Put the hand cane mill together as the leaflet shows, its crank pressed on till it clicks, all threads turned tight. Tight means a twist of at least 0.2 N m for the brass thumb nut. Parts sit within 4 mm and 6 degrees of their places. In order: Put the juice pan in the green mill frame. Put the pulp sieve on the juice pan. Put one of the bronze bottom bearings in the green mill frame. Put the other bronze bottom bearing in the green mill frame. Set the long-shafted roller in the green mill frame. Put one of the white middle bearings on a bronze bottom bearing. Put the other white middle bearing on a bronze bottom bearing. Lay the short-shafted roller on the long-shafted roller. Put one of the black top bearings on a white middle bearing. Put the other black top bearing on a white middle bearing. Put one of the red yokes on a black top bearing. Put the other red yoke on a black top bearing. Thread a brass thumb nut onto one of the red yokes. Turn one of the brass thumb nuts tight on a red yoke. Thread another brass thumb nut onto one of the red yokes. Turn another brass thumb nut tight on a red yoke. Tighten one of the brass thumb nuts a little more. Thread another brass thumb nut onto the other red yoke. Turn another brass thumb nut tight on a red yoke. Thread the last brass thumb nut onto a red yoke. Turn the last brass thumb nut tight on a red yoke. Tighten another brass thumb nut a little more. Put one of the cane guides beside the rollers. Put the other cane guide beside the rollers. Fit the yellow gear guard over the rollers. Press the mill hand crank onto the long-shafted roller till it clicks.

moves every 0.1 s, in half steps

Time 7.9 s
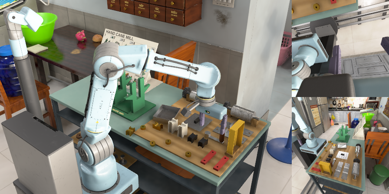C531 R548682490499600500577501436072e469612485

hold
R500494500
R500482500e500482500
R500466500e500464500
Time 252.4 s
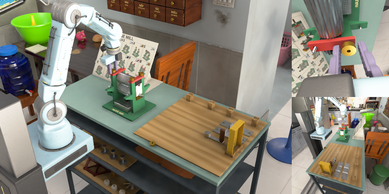C531 R456691625500600499449499414031e421597565

R485500504500392500500
R486500502500394500500
R486500498500394500500
R489500494500392500500e510502486
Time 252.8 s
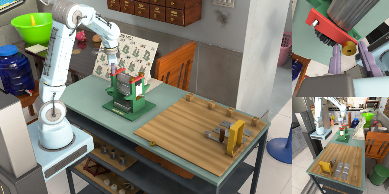C531 R453691625499600499518500402031e422597563

R489500492500392500500e511502484
R489500490500394500500e509500485
R489500490500394500500e507498485
R494500489500396500500e507500483
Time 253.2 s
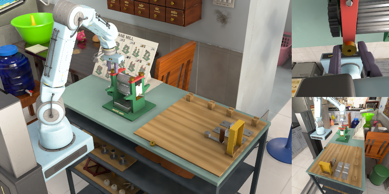C531 R450691623499600499589500454031e424597560

R498500488500398500500e507500481
R498500486500398500500e509500481
R502500486500396498500e513500480
R504500487502398500500
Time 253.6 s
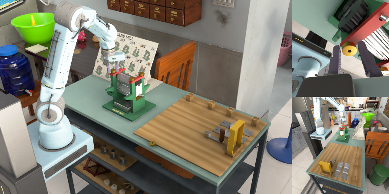C531 R450691621499600499598501521031e427597556

R508500487500398500500
R510500489500394500500
R511500494500390500500
R513500494500390500500
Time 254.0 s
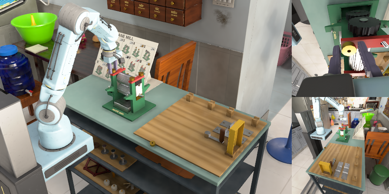C531 R452691618500600499545501589031e432598551

R515500496500388500500e551520476
R514502500500388500500
R513502504500388500500
R511500508500390500500
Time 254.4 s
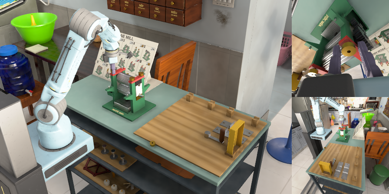C531 R455691618500600499462501593031e443603547

R509500510500400502500
R507500507500438502500
hold
R498500500
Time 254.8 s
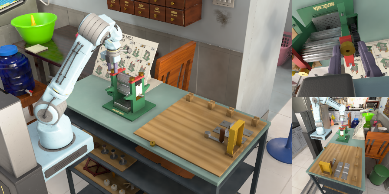C531 R456691619499600499424500565031e449607546

hold
R500500500500502500468
R498500500500506500500
R496500499500520500500
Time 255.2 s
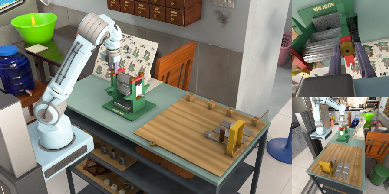C531 R456691619499600499426500568025e449607546

R492502497500556500500
R490502496500590500500
R488502496500606500500
R488502498500612500500e453478515
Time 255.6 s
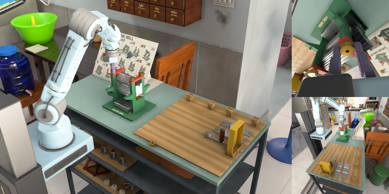C531 R454691618499600499485501599024e441602548

R488502500500612500500e457482517
R488502502500614500500
R489502506500610500500
R491502507500608500500
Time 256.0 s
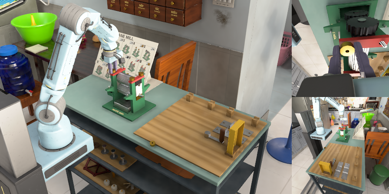C531 R452691619499600499555501583024e432598552

R492502509500608500500
R494502509500604500500
R496502510500602500500
R498502510500602502500
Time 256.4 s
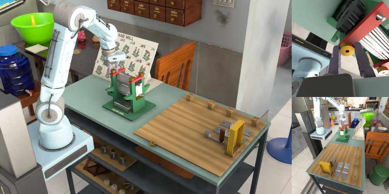C531 R451691621500600500600500509024e425597557

R500502510500604502500e495500515
R502502511500604500500e498502514
R505502509500604502500
R507502509500604502500
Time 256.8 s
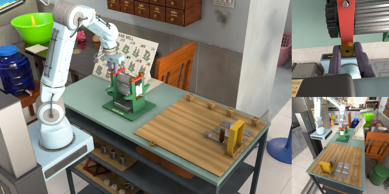C531 R452691623500600499577500436024e424597560

R507502507500608502500
R509502506500608500500
R510502504500608500500
R510502500500608502500
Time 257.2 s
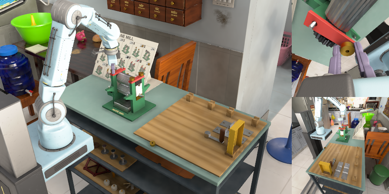C531 R454691624500600499507499400024e422597563

R511502498500608502500
R511502496500608500500
R509502493500608500500e497500504
R508502491500610502500
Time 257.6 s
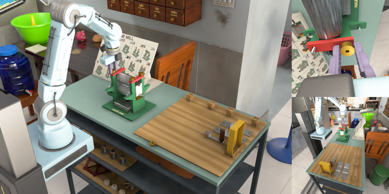C531 R456691624500600499432499427024e420597565

R506502491500610500500
R504502488500606500500
R502502488500606500500
R500502488500606500500
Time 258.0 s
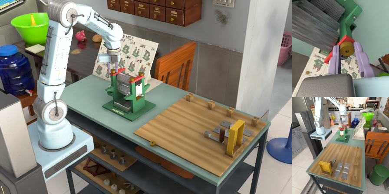C531 R457691621500600499400500498024e418596566

R498502489500604500500
R496502489500602500500
R495502491500588500500
R497502495500552500500
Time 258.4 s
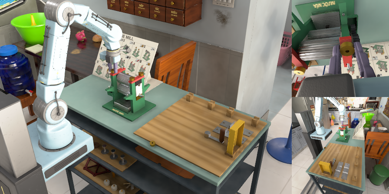C531 R456691619500600499422500562024e415596566

hold
hold
R498502500500498500510
R498502500500498500507
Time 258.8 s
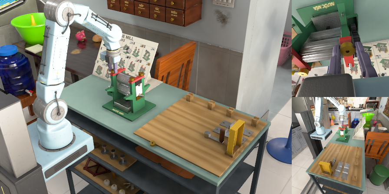C531 R456691619500600499423500564031e414595566

hold
hold
R500500502
R501500504500468500500
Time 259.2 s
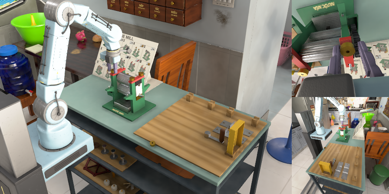C531 R456691619500600499423500564032e414595566

R507500507500426500500
R508500511500402500500e521504497
R506500513500394500500
R502500512500392500500
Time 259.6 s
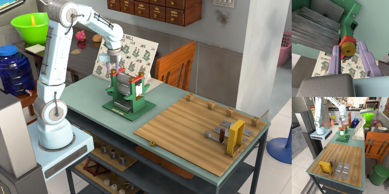C531 R458691622500600499400500493032e418596566

R496500513500392500500
R494500513500392500500
R492500511500392500500
R492500511500392500500
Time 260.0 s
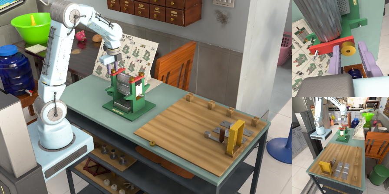C531 R456691624500600500429499430032e420597565

R489500508500394500500
R487500506500394500500e514502490
R486500502500392500500
R486500498500392500500
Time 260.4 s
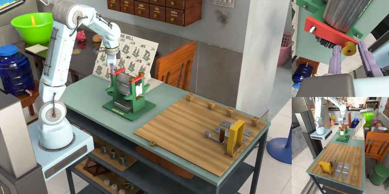C531 R454691625499600500502500400032e422597564

R487500496500392500500
R487500494500392500500
R489500490500392500500
R492500489500396498500e509498483
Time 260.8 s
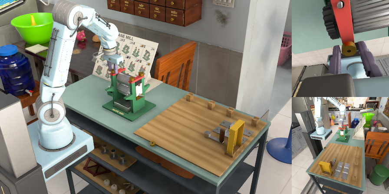C531 R451691624499600499581500441032e423597561

R494500489500398498500e511500482
R496500487500400500500
R498500488500398500500
R502500486500398500500
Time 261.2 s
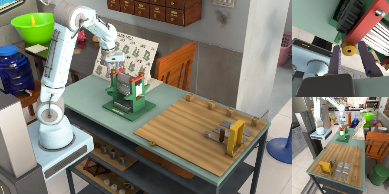C531 R450691621500600499599500515032e425597557

R504500487500398500500
R506500487500396500500e522506477
R508500489500394500500e530508477
R511500492500394500500
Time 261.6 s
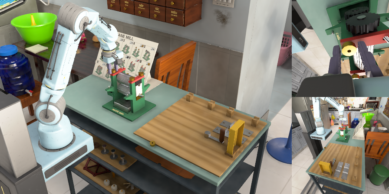C531 R451691619500600499568501574032e430598553

R513500494500388500500
R513500496500390500500
R514500498502388500500
R514500502500388500500e556528479
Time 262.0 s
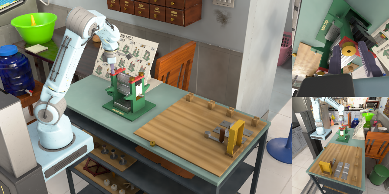C531 R454691618500600499479501598032e438601548

R513500506500386500500
R511502510500392502500
R505500507500428500500
R501500504500470500500
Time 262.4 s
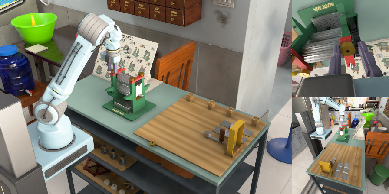C531 R456691619500600499424500565032e449607545

hold
hold
R498502500500508500468
R498502500500520500500
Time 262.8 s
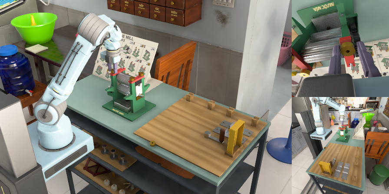C531 R456691619500600499426500568026e449607545

R494500499500552500500
R490500496500586500500
R488500496500606500500
R488500498500610500500
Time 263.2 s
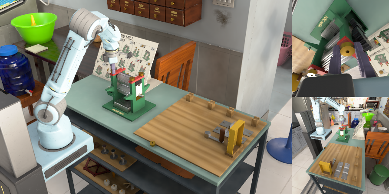C531 R454691618499600499483501599025e441603548

R488500500500612500500
R488500502500612500500
R489500504500612500500e464486520
R491500507500610500500
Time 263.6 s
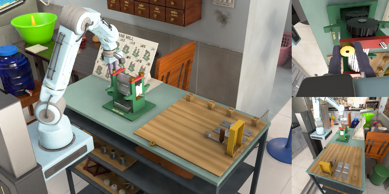C531 R452691619499600500554501584025e432598552

R492500509500606500500
R494500509498606500500
R496500510498604502500
R498500510500604502500
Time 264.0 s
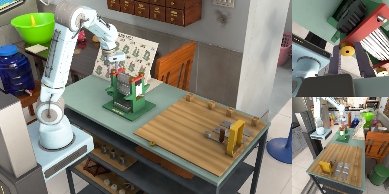C531 R451691621500600499599501511025e426597557

R500500510500604500500
R503500509500604500500
R505500509500604500500e498502512
R505500507500606500500
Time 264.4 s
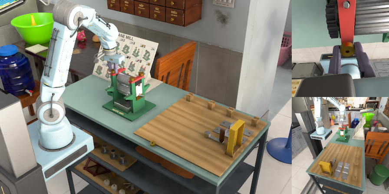C531 R452691623500600499578500437025e424597560

R507500505500606502500
R508500503500606502500
R510500502500608500500
R510500500500610500500
